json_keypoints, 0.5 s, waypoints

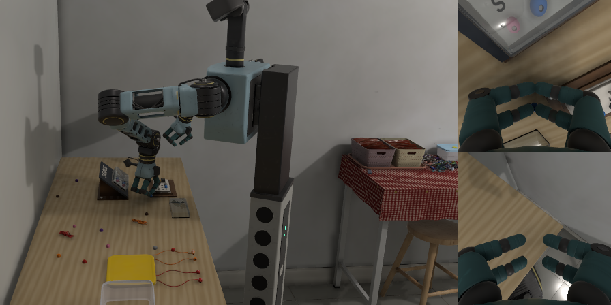R 412 -392 83, 39 -17 -91, -42 -91 0, 21, tips 19 -19 109, 19 18 109, -19 18 109, -19 -18 109. L 344 48 9, 4 0 -100, -10 -100 0, 0, tips 19 7 108, 19 -7 108, -19 -9 109, -19 9 109. Base. Camera -456 1812 765, 26 -92 -29, -96 -29 6
{"right": {"points": [365.5, -370.9, 191.9, 420.5, -373.3, 83.3, 403.3, -410.5, 83.2], "thumb": [18.6, -18.7, 109.3], "index": [18.6, 18.5, 109.2], "middle": [-18.6, 18.5, 109.0], "ring": [-18.6, -18.5, 109.2]}, "left": {"points": [339.8, 48.0, 128.6, 343.2, 37.8, 8.7, 345.1, 57.7, 8.7], "thumb": [18.6, 7.2, 108.0], "index": [18.6, -6.6, 108.2], "middle": [-18.6, -8.8, 109.0], "ring": [-18.6, 8.5, 108.8]}, "base": [0.0, 0.0, 0.000]}

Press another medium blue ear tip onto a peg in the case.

{"right": {"points": [365.7, -370.7, 192.4, 420.7, -373.1, 83.8, 403.5, -410.3, 83.6], "thumb": [18.6, -18.8, 109.2], "index": [18.6, 18.5, 109.1], "middle": [-18.6, 18.1, 108.7], "ring": [-18.6, -19.0, 109.2]}, "left": {"points": [343.4, 9.7, 143.8, 347.3, -0.7, 23.9, 349.2, 19.2, 23.9], "thumb": [18.6, 6.7, 107.9], "index": [18.6, -5.5, 107.1], "middle": [-18.6, -7.1, 107.3], "ring": [-18.6, 7.1, 107.5]}, "base": [0.2, -0.4, 0.000]}
